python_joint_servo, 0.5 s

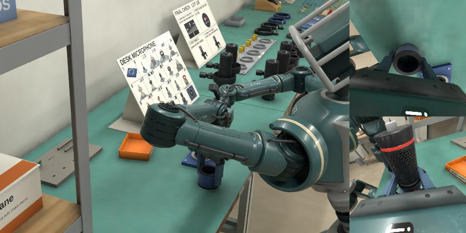R joints 81 33 -91 97 -25 43 -81, 405 74 97, -28 92 -26, 96 29 0, 53. L joints 119 50 -118 136 -80 74 -22, 306 173 27, -1 1 -100, 98 -22 -1, 67. Torso joints 245. Base. Camera -403 1163 795, 59 -68 -43, -75 -66 3
right.servo_j([1.415, 0.571, -1.585, 1.693, -0.437, 0.748, -1.407])
right.gripper.move(0.053)
left.servo_j([2.079, 0.867, -2.051, 2.380, -1.393, 1.294, -0.382])
left.gripper.move(0.067)
torso.move(0.245)
base.move(0.000, 0.000, 0.000)

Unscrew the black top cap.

right.gripper.move(0.044)
left.servo_j([2.106, 0.873, -2.024, 2.376, -1.348, 1.321, -0.394])
left.gripper.move(0.078)
